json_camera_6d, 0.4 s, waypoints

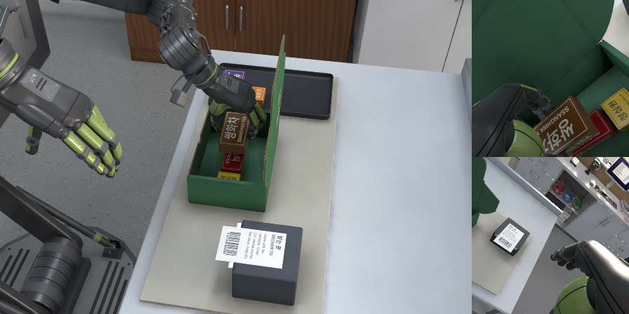R -219 -7 817, -1 72 69, 99 12 -11, 96, tips 15 -12 123, 21 106 124, 4 106 125, -13 107 122, -28 104 102. L 0 -58 1256, 1 61 79, -99 -12 11, 50, tips 15 -13 124, 24 -79 125, 7 -79 125, -10 -43 56, -22 -42 51. Base. Camera 925, 1 -72 -69
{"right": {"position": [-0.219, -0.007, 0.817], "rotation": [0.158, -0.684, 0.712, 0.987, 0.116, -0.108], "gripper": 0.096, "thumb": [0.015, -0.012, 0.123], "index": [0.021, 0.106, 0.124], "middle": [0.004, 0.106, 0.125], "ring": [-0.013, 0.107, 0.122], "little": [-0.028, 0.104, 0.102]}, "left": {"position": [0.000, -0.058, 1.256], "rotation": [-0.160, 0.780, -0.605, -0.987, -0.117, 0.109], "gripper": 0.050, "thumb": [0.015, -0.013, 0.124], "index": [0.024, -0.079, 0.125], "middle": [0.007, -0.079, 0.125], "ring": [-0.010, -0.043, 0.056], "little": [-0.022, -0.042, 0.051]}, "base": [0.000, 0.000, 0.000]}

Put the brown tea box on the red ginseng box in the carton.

{"right": {"position": [-0.219, -0.007, 0.818], "rotation": [0.158, -0.683, 0.713, 0.987, 0.116, -0.108], "gripper": 0.096, "thumb": [0.015, -0.012, 0.123], "index": [0.021, 0.106, 0.124], "middle": [0.004, 0.106, 0.125], "ring": [-0.013, 0.107, 0.122], "little": [-0.028, 0.104, 0.102]}, "left": {"position": [-0.001, -0.029, 1.287], "rotation": [-0.160, 0.780, -0.605, -0.987, -0.117, 0.110], "gripper": 0.035, "thumb": [0.016, -0.024, 0.123], "index": [0.023, -0.074, 0.125], "middle": [0.007, -0.074, 0.124], "ring": [-0.010, -0.043, 0.056], "little": [-0.022, -0.042, 0.051]}, "base": [0.000, 0.000, 0.000]}
